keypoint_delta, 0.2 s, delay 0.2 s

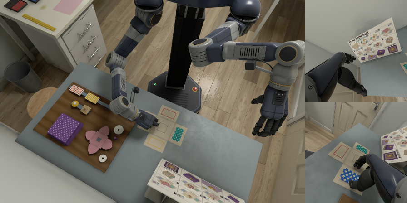R -11 993 367, 9 98 16, 91 -1 -41, 47, tips 15 16 124, 23 78 126, 6 78 125, -10 41 65, -21 39 59. L 363 639 251, 0 100 0, 14 0 99, 96, tips 15 12 123, 21 -106 124, 4 -106 125, -13 -107 122, -28 -104 102. Base. Camera 1020, 1 90 44, 100 -1 0

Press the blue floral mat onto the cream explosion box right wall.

R520501511482503470490503467t500500500i500500500r500500500l500500500 L500500500500500500500500500 B500500500
